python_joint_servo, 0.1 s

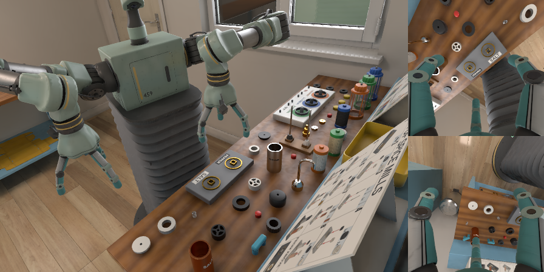R joints -33 126 37 118 -91 90 109, 398 -329 232, 0 0 -100, 0 100 0, 142, tips 0 -82 147, 71 41 147, -71 41 147. L joints 108 20 -91 100 -110 113 -47, 456 45 238, 0 0 -100, 0 -100 0, 128, tips 0 72 147, 62 -36 147, -62 -36 147. Torso joints 324. Base. Camera 1023 -326 680, -73 39 -56, 54 84 -11
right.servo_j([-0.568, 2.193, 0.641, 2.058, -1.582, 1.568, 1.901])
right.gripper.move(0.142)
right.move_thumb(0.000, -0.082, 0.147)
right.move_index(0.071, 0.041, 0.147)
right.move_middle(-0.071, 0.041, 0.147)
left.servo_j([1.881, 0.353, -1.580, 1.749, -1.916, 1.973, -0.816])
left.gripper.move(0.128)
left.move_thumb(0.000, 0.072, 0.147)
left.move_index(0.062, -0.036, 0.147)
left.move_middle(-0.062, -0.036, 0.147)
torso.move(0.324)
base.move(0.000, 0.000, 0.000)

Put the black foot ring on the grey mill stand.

right.servo_j([-0.568, 2.193, 0.641, 2.058, -1.582, 1.568, 1.900])
left.servo_j([1.844, 0.339, -1.607, 1.712, -1.939, 1.939, -0.836])
left.gripper.move(0.112)
left.move_thumb(0.000, 0.066, 0.147)
left.move_index(0.053, -0.031, 0.147)
left.move_middle(-0.053, -0.031, 0.147)
